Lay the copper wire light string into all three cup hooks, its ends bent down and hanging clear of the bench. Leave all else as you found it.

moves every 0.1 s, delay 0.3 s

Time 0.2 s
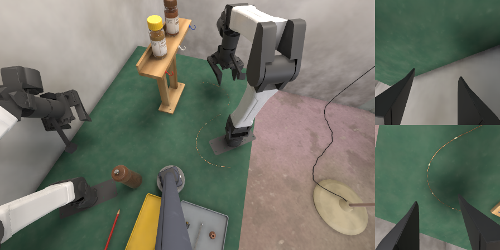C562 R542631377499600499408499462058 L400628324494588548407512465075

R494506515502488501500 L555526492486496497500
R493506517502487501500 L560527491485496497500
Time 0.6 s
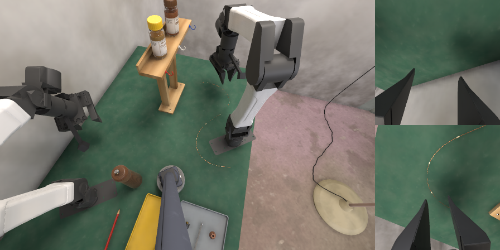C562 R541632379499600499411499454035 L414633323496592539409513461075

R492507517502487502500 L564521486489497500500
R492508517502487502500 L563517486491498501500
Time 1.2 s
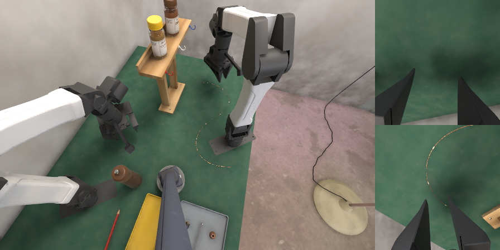C562 R539636385498600500422498437035 L444643318498598521411508455075

R491510516502487502500 L565506482494501501500
R491511516502487502500 L566504483494501501500
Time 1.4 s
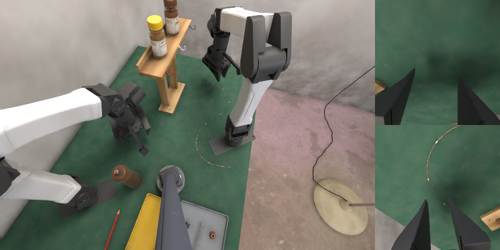C562 R538637387497600501427499432035 L455645315498599516411505454075

R491512516501487501500 L567503482493502500500
R490513516501486501500 L567501482493502499500
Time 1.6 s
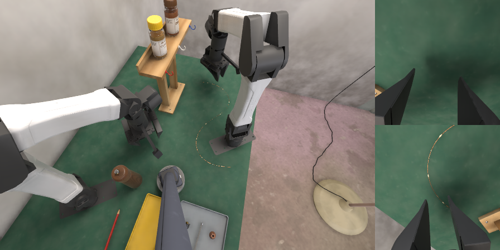C562 R537638390497600501432499426035 L466646312497599513411503455075

R490514515501487501500 L565501483493502499500
R491515514502487501500 L561502484494502499500
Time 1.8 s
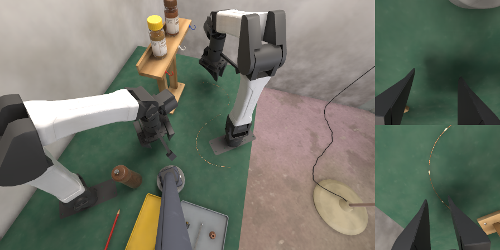C562 R536640392496600502438499422035 L477647310497599510411502455075

R492514513502489501500 L551503486495501499500
R493513510501491501500 L537503488496501499500
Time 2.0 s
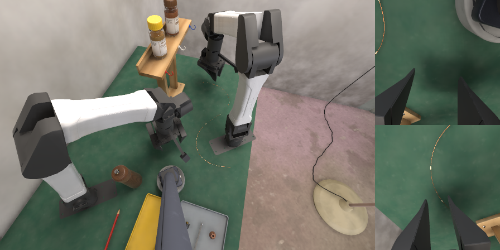C562 R534643394496600501446499416035 L491647307499600506410501457075

R495510505 L523503492
R497508502
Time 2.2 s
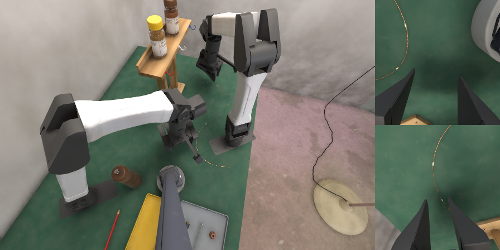C562 R533645397496600503451501413035 L501647305500600503410501457075

L506502497
hold
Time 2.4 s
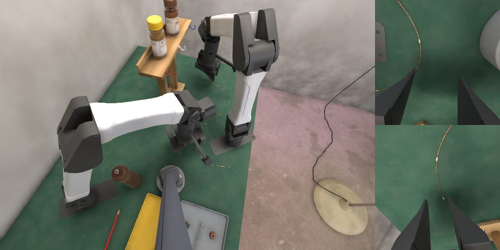C562 R532646398496600503454501411035 L504647303500600502409501458075

R498503500499499501491
R498507499 L503505496
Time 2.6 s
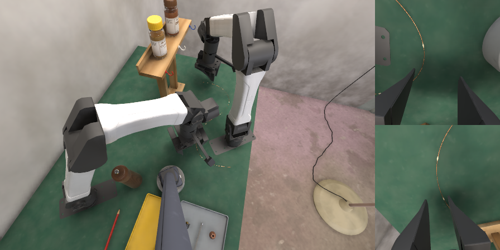C562 R532647398496600503455501411035 L506647303500600502409501458075

R498513498499499500500 L505509492498500502500
R498521497 L505516491
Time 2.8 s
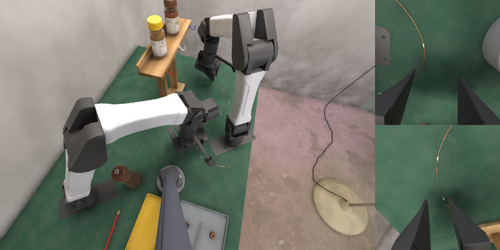C562 R532647398496600503455501411035 L506647303500600502409501458075

R498527496498499499500 L504522492498500503500
R498527496 L502524495498500503500
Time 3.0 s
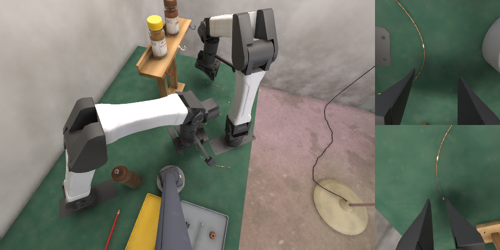C562 R532648398495600503455501411026 L506648302500600501409501458075

R499525497498499499500 L500525496497500504500
R500520498 L499522496
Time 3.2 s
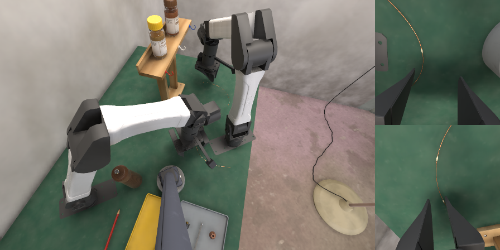C562 R532651398496600503455501411026 L507650301499600501409499458075

R500516498 L499519496498500504500
R500512498499500499500 L498520496
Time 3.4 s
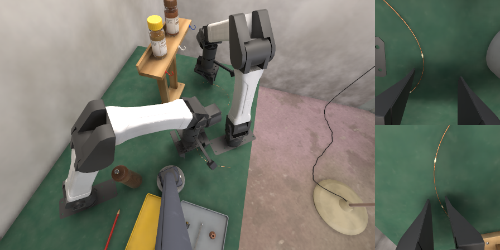C562 R532655397496600502456500410026 L508653301498600500409498458075

hold
hold
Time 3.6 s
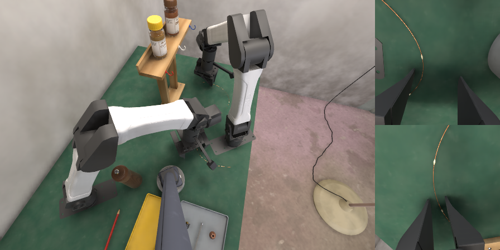C562 R532656397496600502456500410026 L508653301498600500409498458075

R500512498499500499474 L498520496498500504460
L498520496498500503460
L498520496498500504460
L493519494497501506460
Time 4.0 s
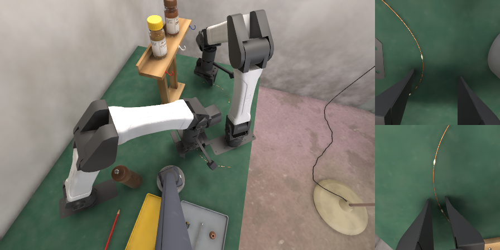C562 R532656397496600502456500410026 L508653301498600500409498458075

L488518492496501508467
hold
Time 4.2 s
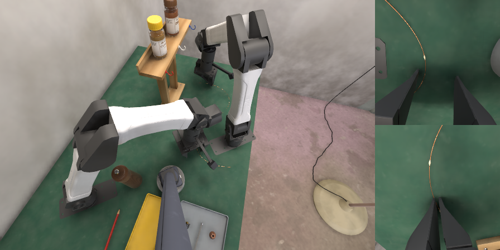C562 R531656395496600499456497410000 L510654302501600501409501458041

hold
hold
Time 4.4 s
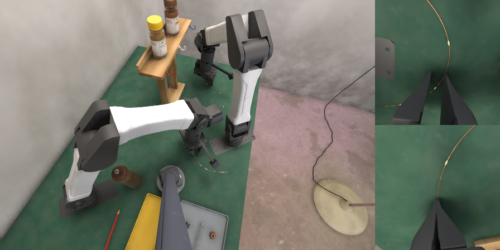C562 R531656395496600499456497410000 L511654303502600502410503457013

hold
hold
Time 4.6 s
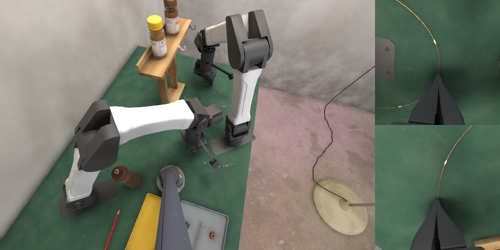C562 R531656395496600499456497410000 L511654302502600502410502457000

hold
R504506510502503501500 L486513492498503508500
R505500511502507504500 L486507493500505507500
R505490514502512507500 L486497495503508506500
R503480516502516510500 L485487496506511504500
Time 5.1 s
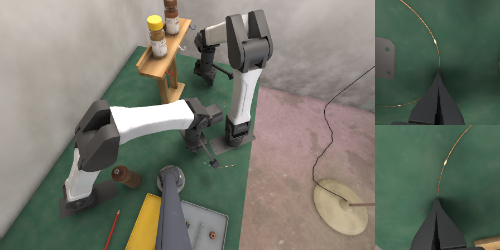C562 R531656395496600499456497410000 L511654303502600502409502458000

R500471516501518513500 L486476498508512502500
R500468514501519514500 L490466502510512499500
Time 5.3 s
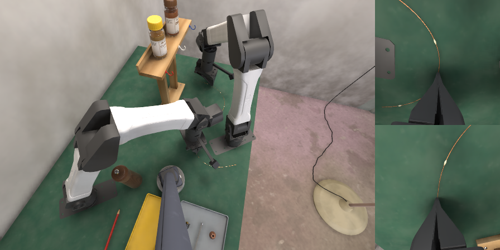C562 R532656396493600499450495414000 L511653303501600504408503460000

R500465513501519514500 L494460506511511497500
R500463513501519514500 L495461507511511496500
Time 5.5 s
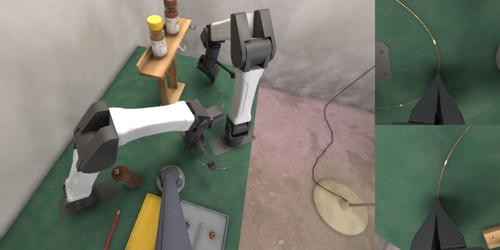C562 R532652398486599500442492419000 L508652302499600507406502467000

R500461515501520515500 L497462508512511496500
R500460516501520515500 L498462508512511495500
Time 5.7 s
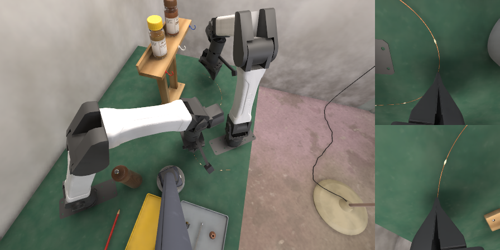C562 R532649400480598501436488424000 L508647303501599512404504472000

R500460517501519515500 L498461508512511495500
R499461516501519515500 L498460509513511495500
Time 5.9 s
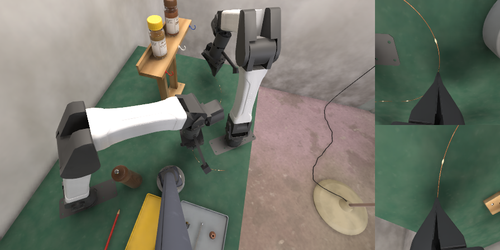C562 R532642402471596504427480434000 L507641305504598519403508479000

R499462516500519515500 L498459510513511495500
R498463516499519516500 L498459510513511494500
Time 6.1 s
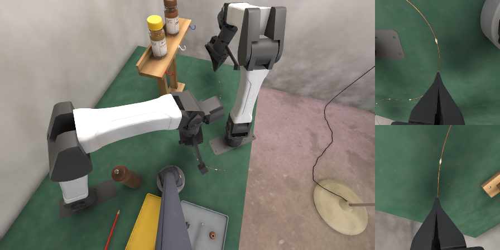C562 R532636405464593508422474443000 L506635306507597525402511486000

R498464517499519516500 L499458510513511494500
R498466517498518516500 L499458509514511494500
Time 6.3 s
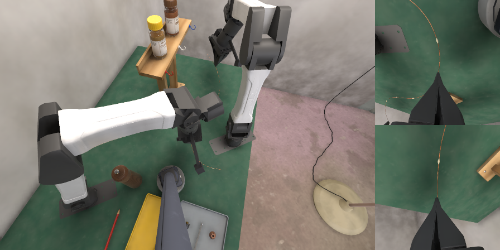C562 R532630408457589512419468452000 L505630307511595530401513493000

R499468517497518516500 L499457509514511495500
R499467518496518517500 L498456510515511495500
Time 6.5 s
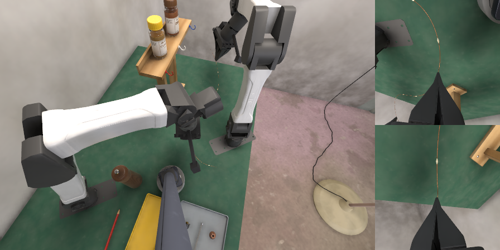C562 R532623410451585518417460460000 L504624309515592536401516500000

R500466518496518517500 L497456510515511495500
R499465518496517517500 L496456510515511495500
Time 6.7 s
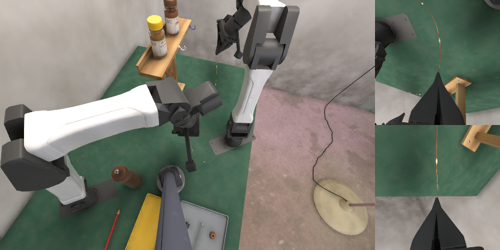C562 R531618413445581522417453470000 L504619310519589541402517507000

R498465518495516518500 L496456510515511496500
R496464518494516518500 L496457510515511496500
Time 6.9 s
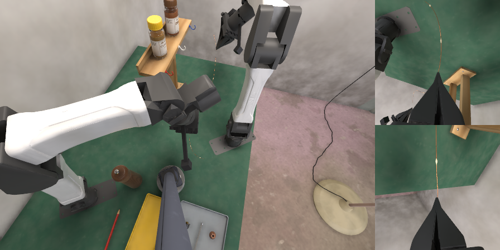C562 R531612416440576526420444479000 L503613312523586546403518515000

R495464518493515519500 L495457510516511496500
R495463517493514519500 L493457510516511497500
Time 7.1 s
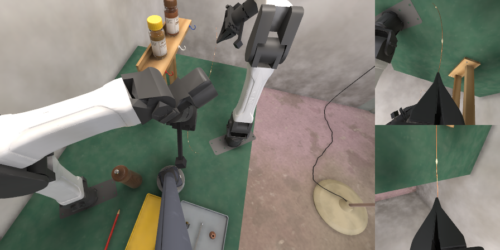C562 R531606419436571531424436488000 L502607313527582551404517522000

R494464516493513519500 L490457510516510497500
R492464515492513519500 L488458511516510498500
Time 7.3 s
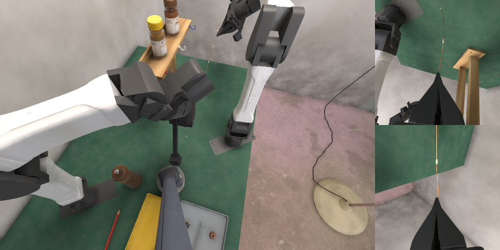C562 R530600422432565534430428497000 L501601315531577556406516530000

R490464516491512519500 L485459510516510499500
R489464519491511519500 L482461512516509500500
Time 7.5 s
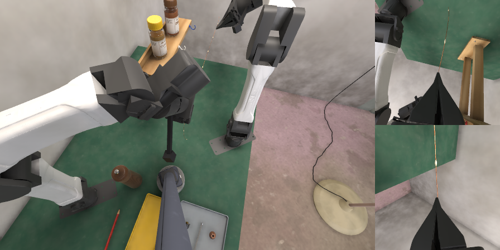C562 R529594424428559537439421506000 L499595317535572560408514537000

R487467519491509518500 L478464512516508501500
R486471518492507517500 L476469511514507502500
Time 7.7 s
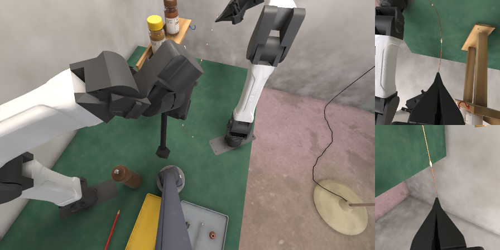C562 R527588426425553539448416515000 L498589319539566564411511543000

R487478516494505513500 L478478508511506503500
R490484514496503509500 L482485505507504504500
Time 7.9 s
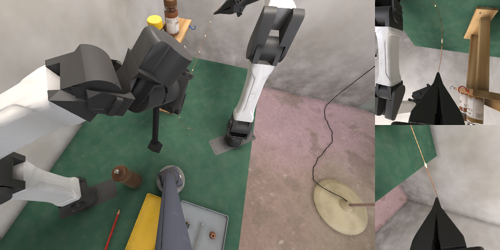C562 R525583427422549540457413522000 L495583321541561568412507547000

R494492511 L488493501504502503500
L493497499
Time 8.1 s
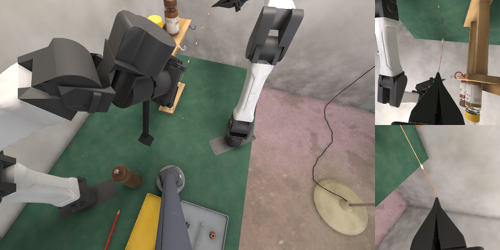C562 R522578429419543540466410529000 L492578323543555571414502551000

hold
R501500507
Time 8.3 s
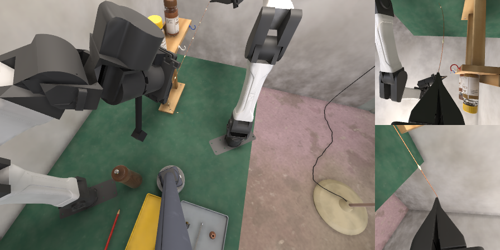C562 R521575430417540540471410532000 L490576325544553573415498552000

hold
hold
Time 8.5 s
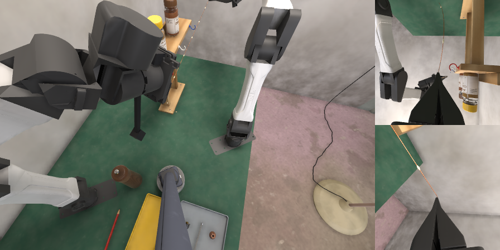C562 R520575431417540540472410533000 L489576325543553573415497552000

hold
hold
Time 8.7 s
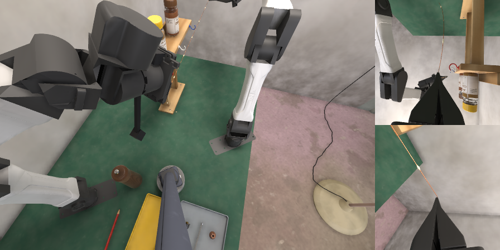C562 R520575431417540540472410532000 L489576325543553573415497553000

L496497497500501500500
hold
L496497497
hold
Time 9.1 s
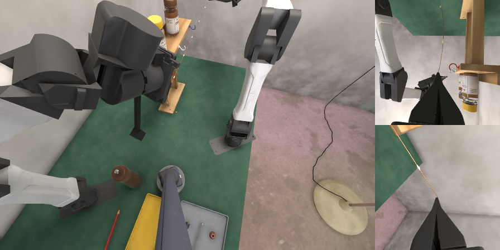C562 R520575431417540540472410532000 L489576325543553573415497552000

hold
hold
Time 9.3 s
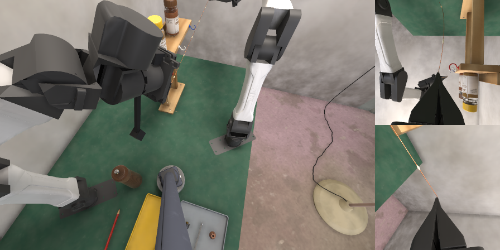C562 R520575431417540540472410532000 L489576325543553573415497553000

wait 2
R496501508501500500500 L491497498
R491501509500499500500 L485496499500500500500
R486504510499498500500 L479500500499499501500
R484508509498498499500 L477506499499498502500
R487516508496498498500 L481515498497498503500
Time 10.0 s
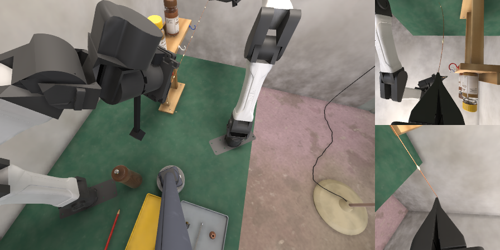C562 R519574431417540539472410533000 L488575325543553573415497552000

R492522506495498498500 L486522497496498504500
R496527506495499498500 L492525497495497504500
